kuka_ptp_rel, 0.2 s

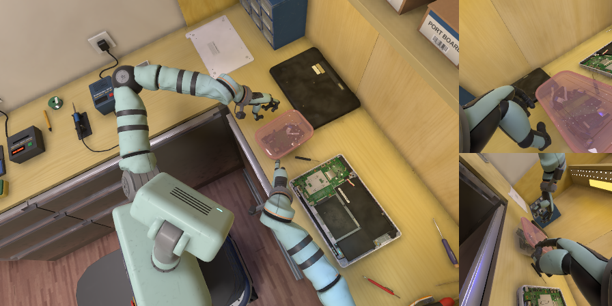R joints 101 40 -65 120 64 -73 70, 515 102 61, 22 19 -96, 51 82 27, 0, tips 27 65 79, 26 94 101, 5 34 53. L joints -10 115 34 116 100 -46 68, 578 315 87, 4 -28 -96, -100 -7 -2, 18, tips 14 -18 90, 14 -62 91, 5 -36 62. Torso joints 44. Camera 388 -146 969, 2 41 -91, 89 -41 -17

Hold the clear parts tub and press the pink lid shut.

R: PTP_REL {A1 2.32, A2 -2.18, A3 -2.09, A4 3.32, A5 -2.17, A6 -4.86, A7 0.16}
L: PTP_REL {A1 -2.70, A2 6.52, A3 0.85, A4 0.23, A5 -7.19, A6 6.60, A7 5.61}
L: GRIP(20.7)
